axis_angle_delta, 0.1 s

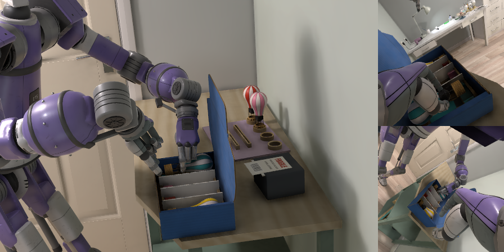R 508 -301 271, 38 17 -91, -41 91 0, 18, tips 15 24 125, 15 70 126, 6 43 74, -10 40 66. L 438 73 72, -8 -10 -99, -36 93 -6, 12, tips 16 -28 124, 16 -64 125, 7 -45 63, -10 -43 56. Base. Camera 928 -1326 815, -29 88 -39, 96 28 -9

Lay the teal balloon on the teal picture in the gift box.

right position: 0.0 0.0 0.0; gripper: 1.7; thumb: 0.0 0.0 0.0; index: 0.0 0.0 0.0; middle: 0.0 -0.1 0.0; ring: 0.0 0.0 0.0
left position: 0.0 0.1 -0.8; rotation: 0.29 -0.96 -0.05 0.4; gripper: 0.0; thumb: 0.1 -1.3 -0.4; index: 0.2 1.2 -0.3; middle: 0.0 0.0 0.0; ring: 0.0 0.1 0.1
base: 0.0 0.0 0.0
